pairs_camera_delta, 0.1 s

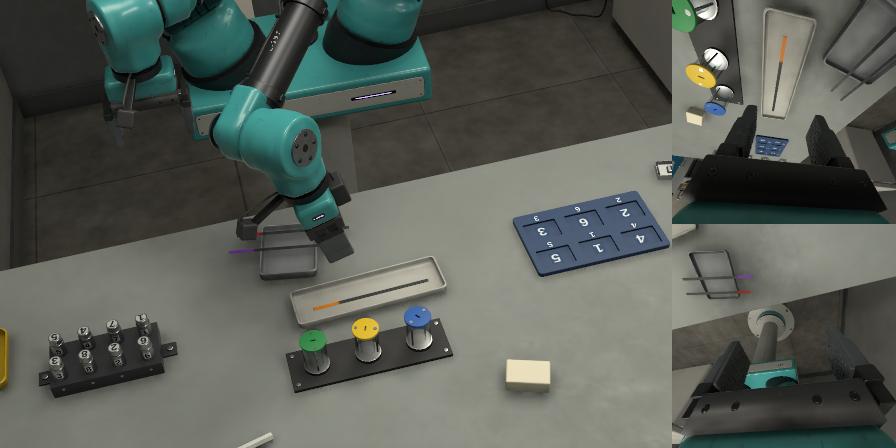R -267 -142 1551, 10 72 69, -98 18 -4, 94. L -5 15 1508, 35 64 69, -24 -65 72, 62. Camera 1186, -10 -72 -69

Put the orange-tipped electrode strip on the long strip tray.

R: position x=+0 y=+0 z=+0 | L: position x=+4 y=-7 z=-4 rotation rx=+0.2 ry=+0.0 rz=-0.1
